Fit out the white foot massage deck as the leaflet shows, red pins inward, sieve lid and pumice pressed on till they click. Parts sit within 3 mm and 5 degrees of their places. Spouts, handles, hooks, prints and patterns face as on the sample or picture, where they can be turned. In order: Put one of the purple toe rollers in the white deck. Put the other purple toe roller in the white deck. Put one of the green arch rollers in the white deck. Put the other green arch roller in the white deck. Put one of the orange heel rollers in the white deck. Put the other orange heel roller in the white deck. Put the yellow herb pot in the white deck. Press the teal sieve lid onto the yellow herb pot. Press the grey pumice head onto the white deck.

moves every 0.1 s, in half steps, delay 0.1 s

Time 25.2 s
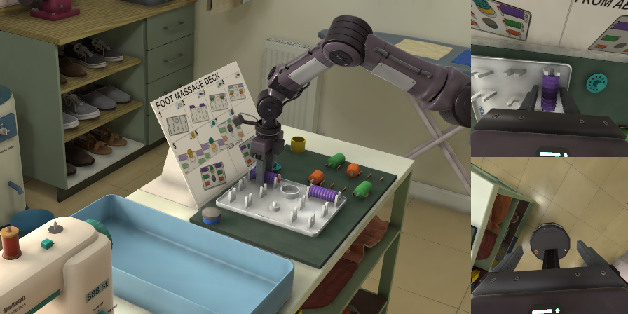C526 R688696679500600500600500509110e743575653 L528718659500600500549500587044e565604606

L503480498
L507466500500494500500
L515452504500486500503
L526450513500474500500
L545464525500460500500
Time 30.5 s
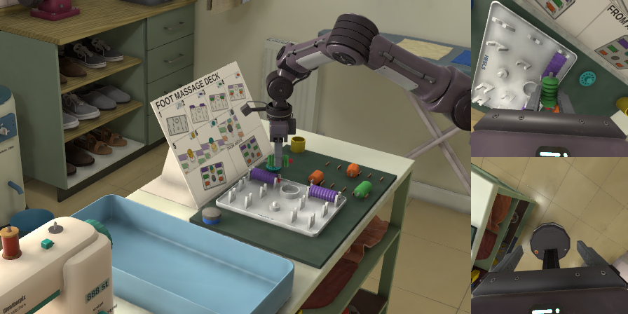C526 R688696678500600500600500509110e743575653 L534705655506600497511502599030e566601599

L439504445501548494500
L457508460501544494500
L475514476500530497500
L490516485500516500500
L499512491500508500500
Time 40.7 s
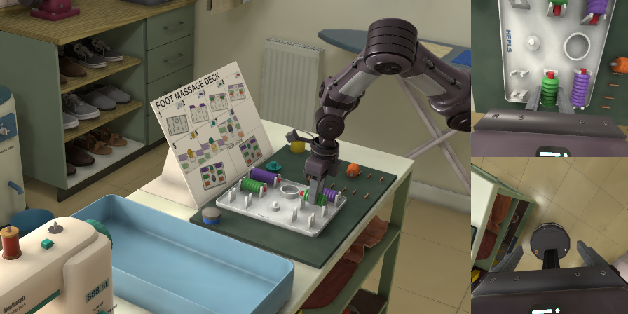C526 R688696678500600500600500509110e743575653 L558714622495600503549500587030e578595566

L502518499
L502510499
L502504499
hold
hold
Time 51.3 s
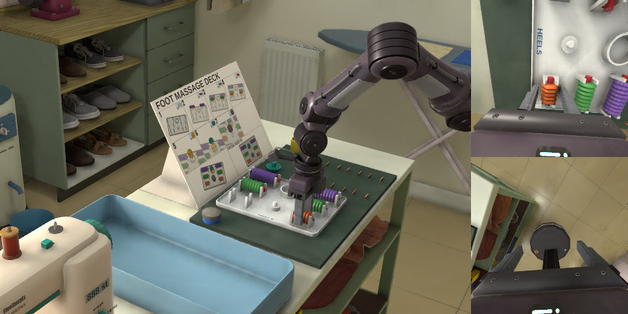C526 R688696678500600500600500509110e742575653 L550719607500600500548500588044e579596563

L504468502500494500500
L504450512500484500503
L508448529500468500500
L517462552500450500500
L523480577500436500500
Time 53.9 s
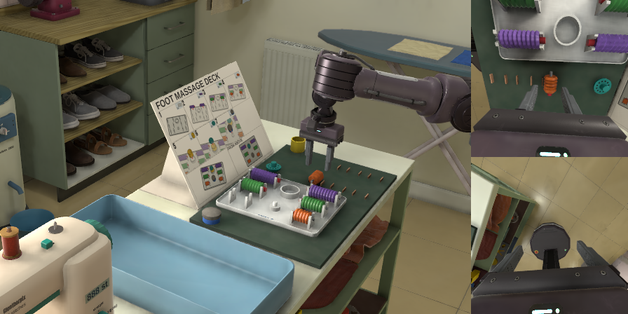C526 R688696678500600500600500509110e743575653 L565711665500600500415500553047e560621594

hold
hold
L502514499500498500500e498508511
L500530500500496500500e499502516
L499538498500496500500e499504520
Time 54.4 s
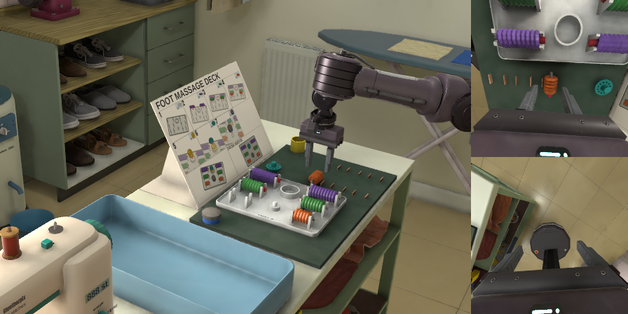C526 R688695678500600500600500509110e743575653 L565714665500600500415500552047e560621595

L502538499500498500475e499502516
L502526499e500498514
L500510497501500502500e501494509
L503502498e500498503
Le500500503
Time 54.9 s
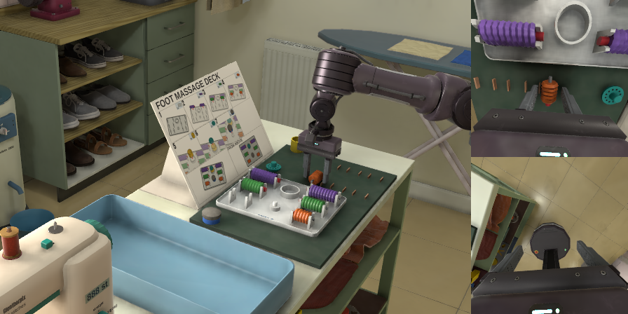C526 R688696679500600500600500509110e743575653 L564721665500600500414500551043e560620598

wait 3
L502498496500500500492
hold
hold
L502488496
L501474494
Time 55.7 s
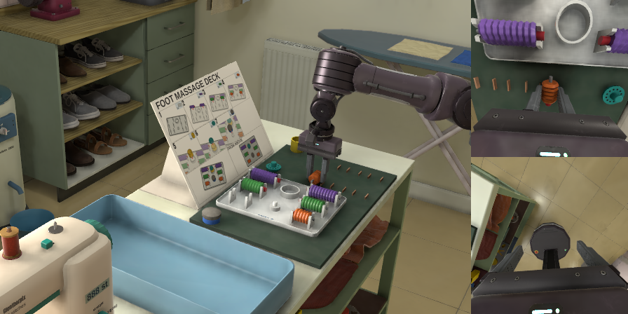C526 R688696678500600500600500509110e743575653 L565721665500600500414500551030e560620599

L497452492500506500500
L492436489500514500500
L478438479500530500500
L460450467500546500500
L440468454500556500500
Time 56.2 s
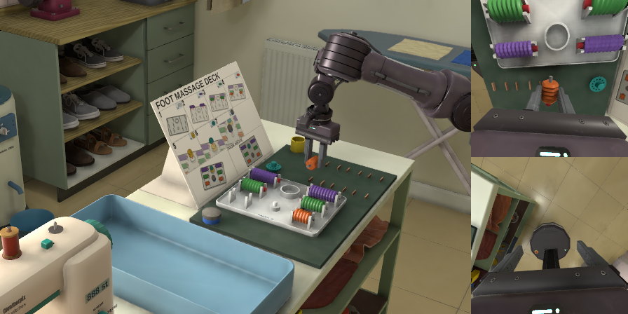C526 R688696678500600500600500509110e743575653 L561708662500600500424500565030e562610595

L425486443499562498500
L412496435499564496500
L406498429499566496500
L405498428499566496500e512474514
L408498428500566493500
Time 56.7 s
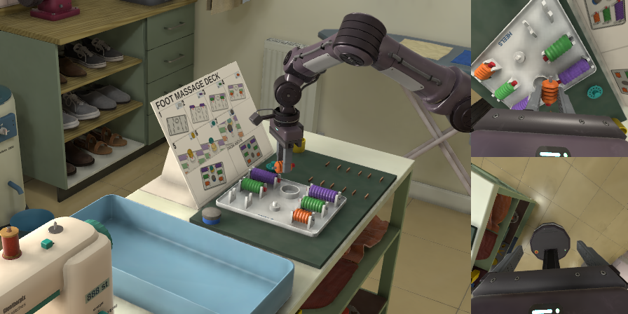C526 R688696678500600500600500509110e743575653 L534705644504600498481503598030e569597590

L414498434500566493500
L421500441500564493500
L437504449501560492500
L456510462503554493500
L475514476502540496500
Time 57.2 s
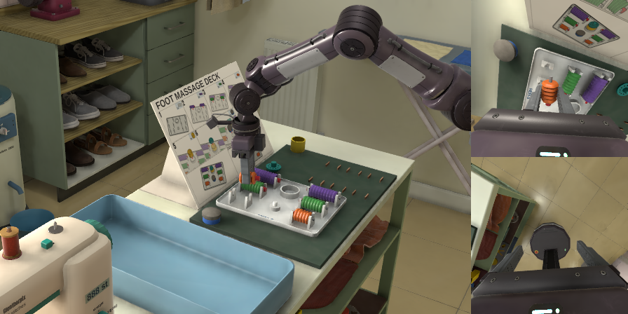C526 R688696678500600500600500509110e743575653 L514706630510599494538501592030e568598599

L489514488502524499500
L498510494502510499500
L502506496
L503502498
hold
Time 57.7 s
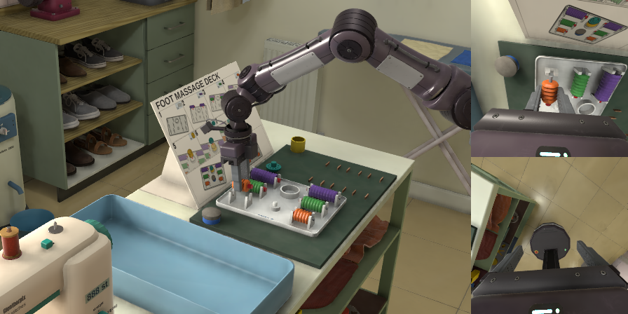C526 R688696678500600500600500509110e743575653 L512709628511599494548500588030e567600601

hold
hold
hold
L503498500
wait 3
L502504499
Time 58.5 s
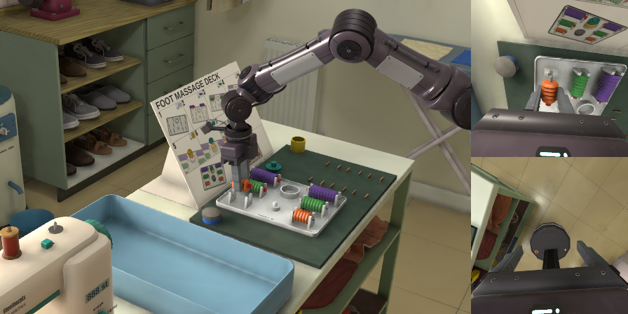C526 R688696678500600500600500509110e743575653 L512710629511599494548500588030e567600601

L502510499
L500510500
L498508501501500502500
L500510500503500508500
L503514498508500514500
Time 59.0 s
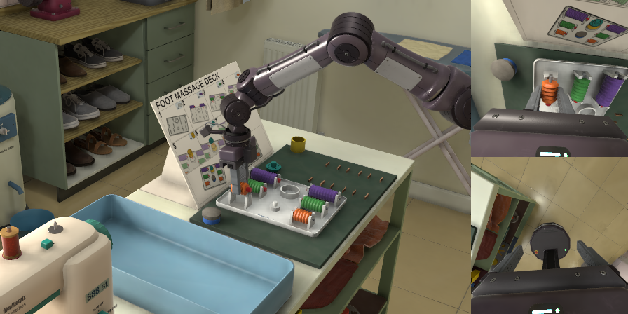C526 R688696679500600500600500509110e743575653 L511713629510599494548500588030e566602601

L503518498509500516500
L503520498505500511500
L503518498503500505500
L503512498
hold
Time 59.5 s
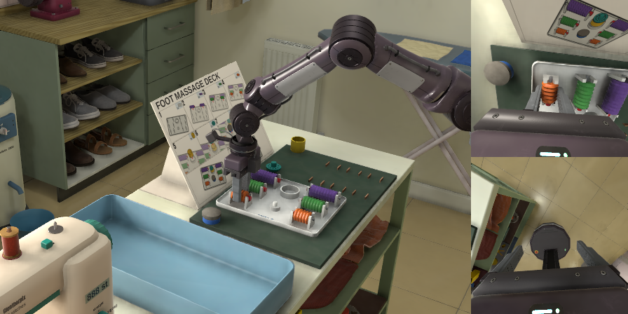C526 R688696678500600500600500509110e743575653 L511718629500600500548500588030e566602595

L503500498
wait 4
L503498498500500500514
hold
hold
hold
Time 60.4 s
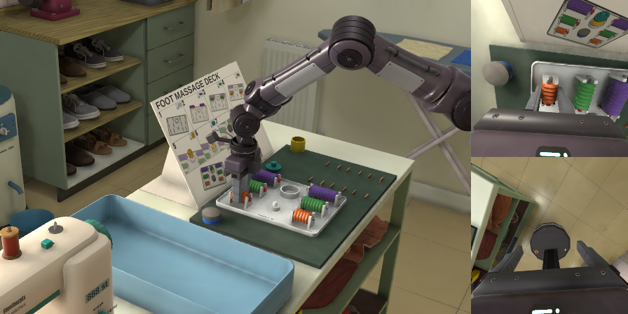C526 R688696678500600500600500509110e743575653 L511718629500600500548500588033e566602595

hold
hold
L503492498
L503484498
L504468502500500500516
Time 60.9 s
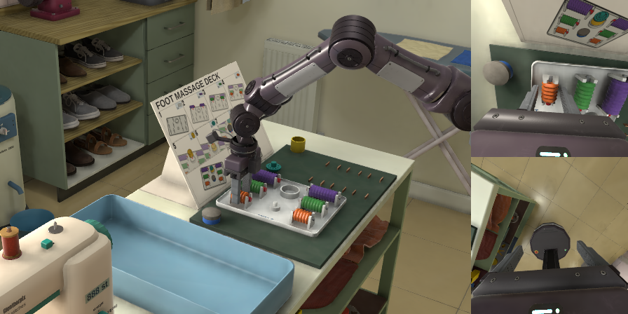C526 R688696678500600500600500509110e743575653 L512718629500600500548500588044e566602595

L507450510
L516448526
L527460545
L536476565
L545490584
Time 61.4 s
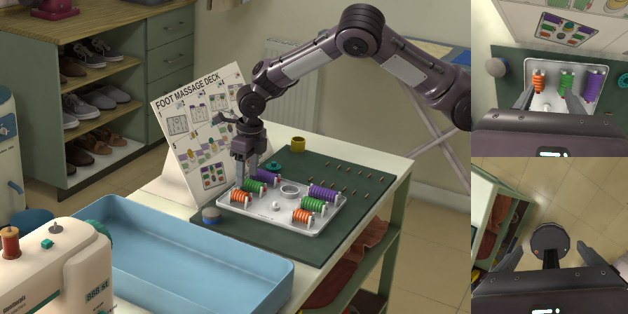C526 R688696678500600500600500509110e743575653 L516707637500600500548500588060e569596596

L552498598
L555500606
L557498609e501510568
L559496610
L560496612
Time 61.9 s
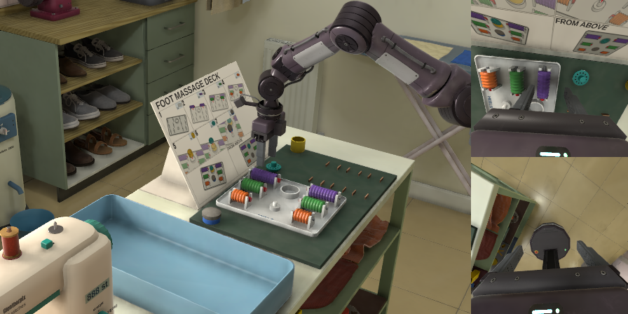C526 R688696679500600500600500509110e743575653 L532706669500600500548500588060e570598613

L559496610
L559498610
L559498610
L557498604
L553498595
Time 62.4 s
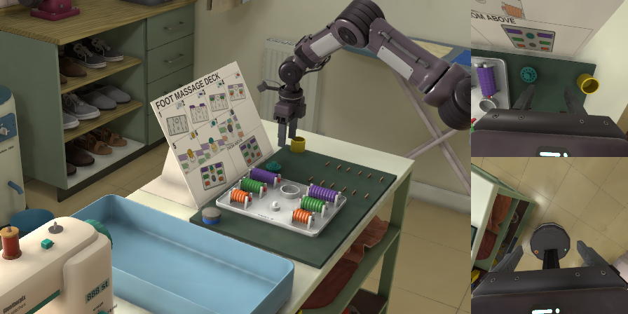C526 R688696679500600500600500509110e743575653 L547707697500600499548500588060e576600631

L546500583
L535506563
L523510540
L514514520
L506512508
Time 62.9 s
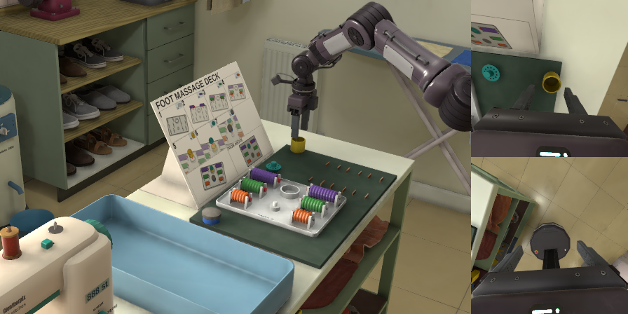C526 R688696679500600500600500509110e743575653 L556709715501600500548500588060e585606647

L503508500
hold
hold
L502498499
hold
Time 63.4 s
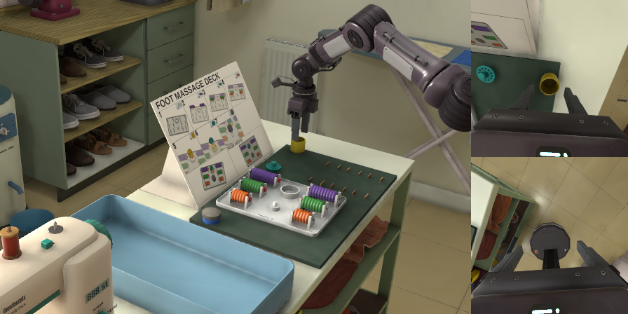C526 R688696678500600500600500509110e743575653 L557711716501600500548500588060e585608648

hold
L502508499
L500520497
L500526497
L500526497500500500477
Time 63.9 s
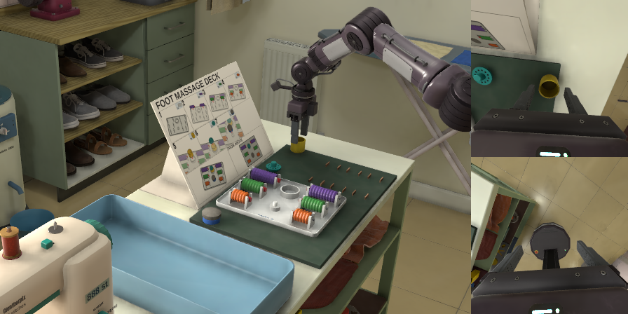C526 R688696678500600500600500509110e743575653 L556714716501600500548500588060e585610649

L502516499
L502506499501500502500
L503500498
hold
hold
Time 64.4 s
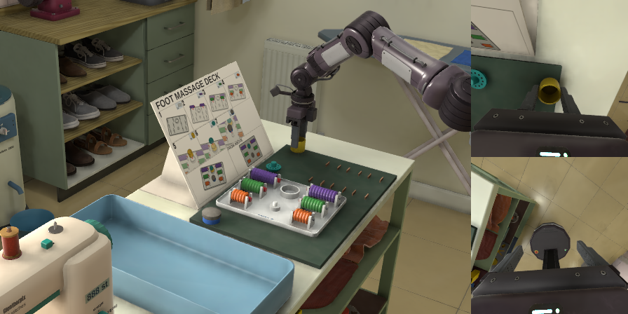C526 R688696678500600500600500509110e743575653 L556718716500600500548500587043e585612650

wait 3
L503488498
L502474496
L501452492
L500438483
L498436462
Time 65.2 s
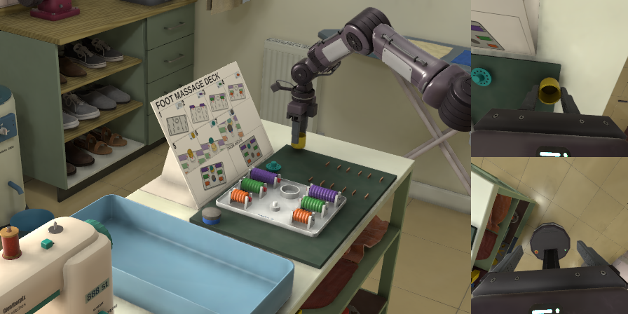C526 R688696679500600500600500509110e743575653 L556711716500600500548500587043e584606647

L494448440
L489470412498500501500
L486488390
L484496377496500501500
L484496367492500503500
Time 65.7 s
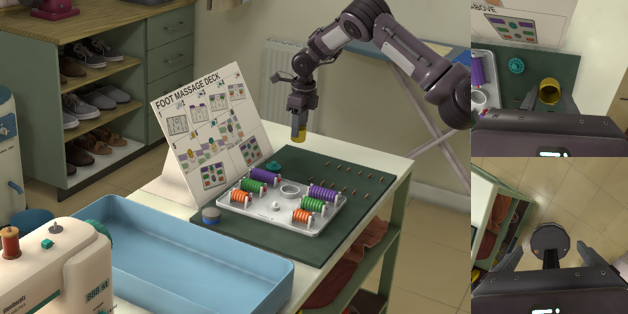C526 R688696678500600500600500509110e743575653 L553702697499600500548500587043e578597630

L483496362491500504500
L485498364491500504500
L485500371491500504500
L486502383491500504500
L486512404491500504500
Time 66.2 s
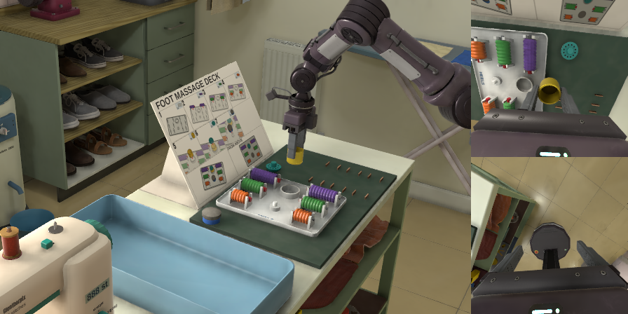C526 R688696678500600500600500509110e743575653 L548702661497600494549507587043e572592604

L490522431493500505500e505494487
L494526457495500503500
L499526478497500502500
L500520490
L499512496
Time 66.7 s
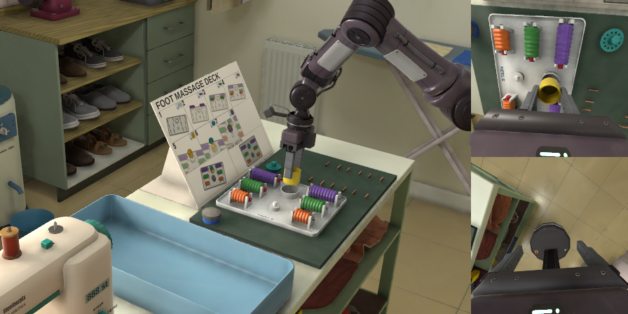C526 R688696679500600500600500509110e743575653 L545709644494599488548514586043e572591599

hold
L503498498
hold
hold
L500500497525500487500e504496458
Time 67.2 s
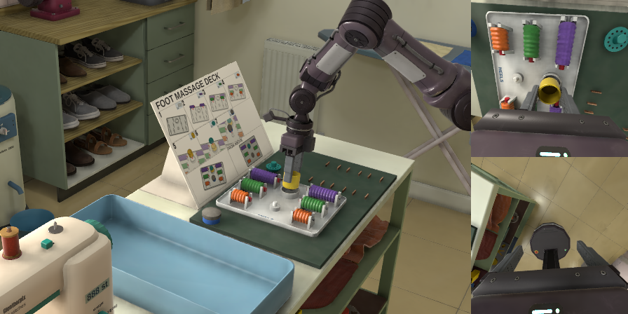C526 R688696678500600500600500509110e743575653 L545710644493599488548514586043e572592599

L498500497548500474500
L498504494539500479500
L501510494
L503512500
L502510503
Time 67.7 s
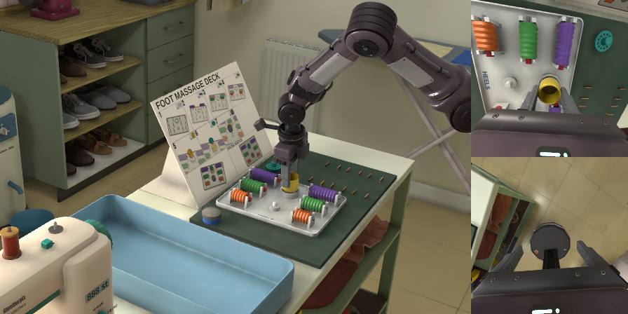C526 R688695678500600500600500509110e743575653 L544712643507599512548486586043e572592586

L500506497
L499504491498498501500
L500506493492498506500
L503510500484500509500
L504512502484500509500
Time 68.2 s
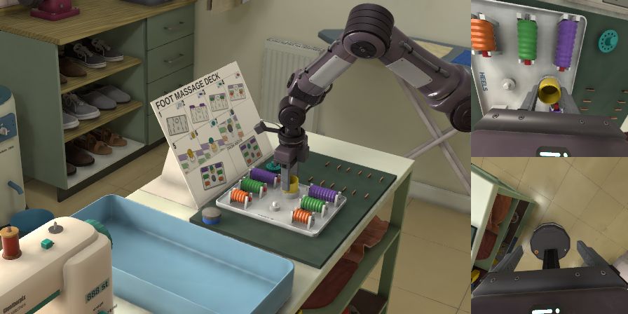C526 R688696678500600500600500509110e743575653 L544714643505599509548489587043e571594588

L504510502489500505500
L504504499494500502500
L503498498498500501500
hold
hold
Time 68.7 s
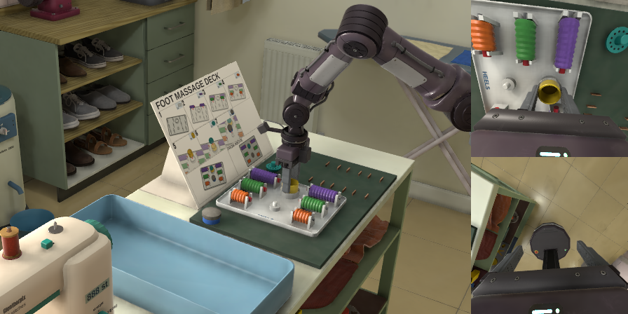C526 R688696678500600500600500509110e743575653 L544717644500600500548500588043e570595593

hold
hold
L503498500
L503500500
hold
hold
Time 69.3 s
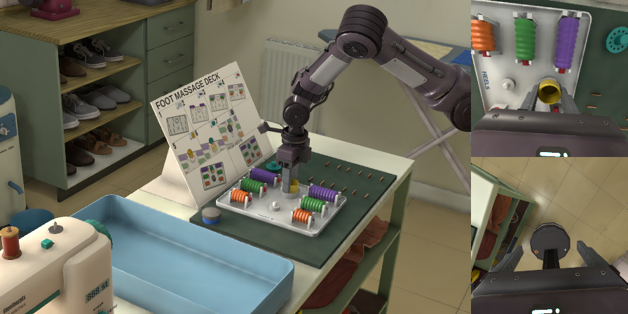C526 R688696678500600500600500509110e743575653 L544717644500600500548500588043e569595593

L502500499500500500514
hold
hold
hold
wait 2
L503494498
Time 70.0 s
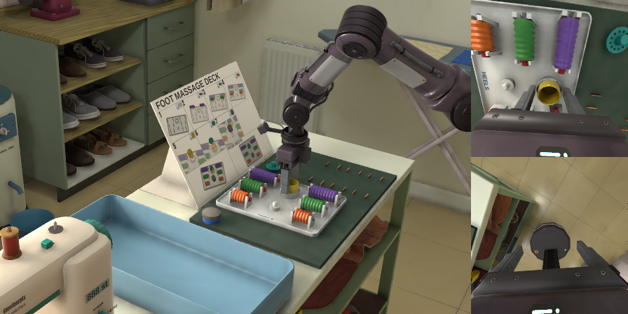C526 R688696679500600500600500509110e743575653 L544717644500600500548500588057e569596593

L502488499
L502478499500500500475
L500464510
L498452521
L492460540
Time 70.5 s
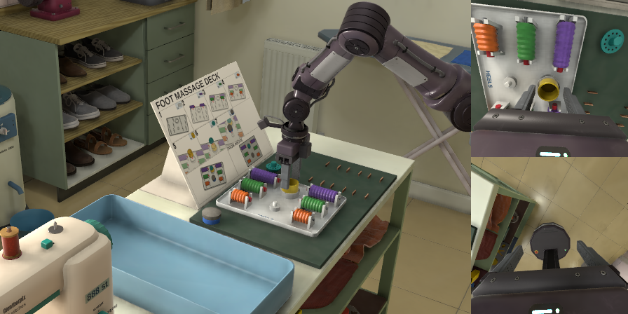C526 R688696678500600500600500509110e743575653 L544711646500600500548500588054e571593593

L488476560
L484490578
L479496588e490524576
L480498590501500502500
L484498585
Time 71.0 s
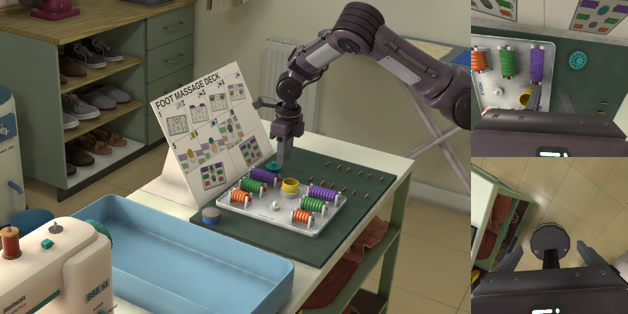C526 R688696679500600500600500509110e743575653 L540707664501600499548500588032e569597605

L488502570
L491508553
L494512533
L497516517
L501512504
